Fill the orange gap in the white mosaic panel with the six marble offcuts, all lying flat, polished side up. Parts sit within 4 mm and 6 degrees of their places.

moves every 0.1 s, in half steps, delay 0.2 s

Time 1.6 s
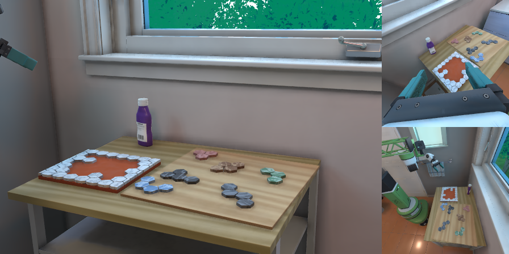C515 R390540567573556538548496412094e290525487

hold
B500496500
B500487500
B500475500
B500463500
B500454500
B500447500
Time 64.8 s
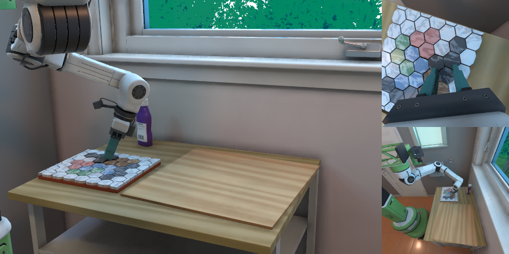C515 R433617590460592496491500600037e393526556

R499500498502500499515
hold
R500498500500500500500
hold
hold
hold
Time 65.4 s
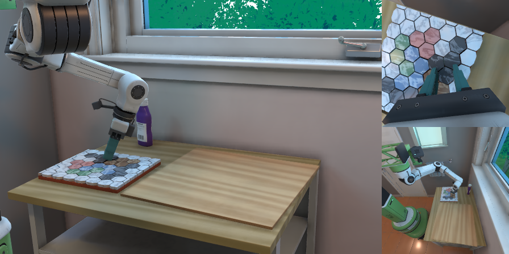C515 R433617590460592497491500600037e392526556

hold
hold
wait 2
R501484497
R504466495
R512444488
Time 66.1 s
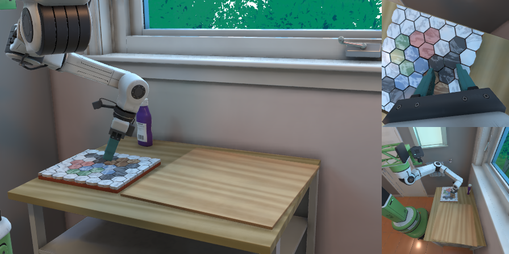C515 R433616589460592497491500600052e392525556

R523430481
R533424470
R542428462
R543440459
R536456466
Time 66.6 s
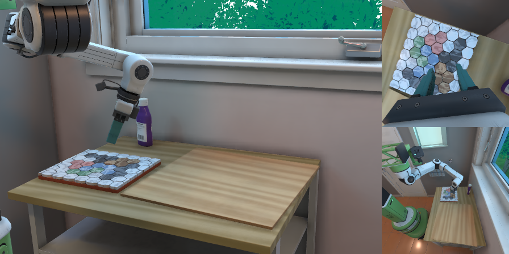C515 R439600584460592497491499600052e391518556

R521476480
R507492493
hold
hold
hold
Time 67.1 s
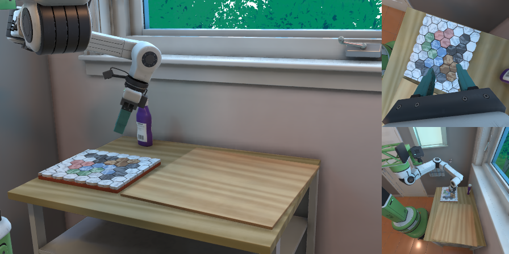C515 R445592578460592497491499600052e393514558

hold
hold
hold
hold
hold
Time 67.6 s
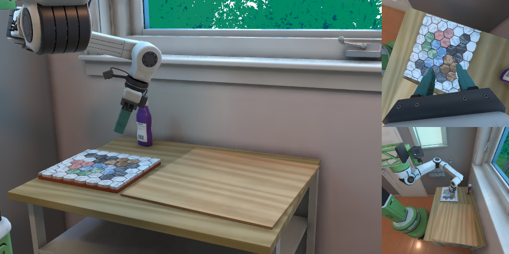C515 R446592578460592497491500600052e393514558

hold
hold
hold
hold
hold
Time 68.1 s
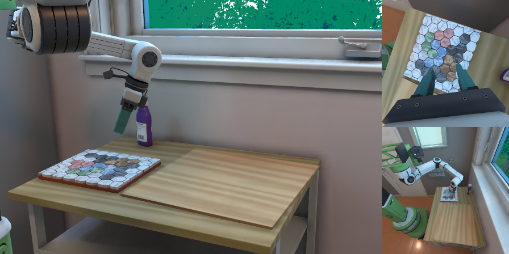C515 R446592578460592497491500600052e393514558

done
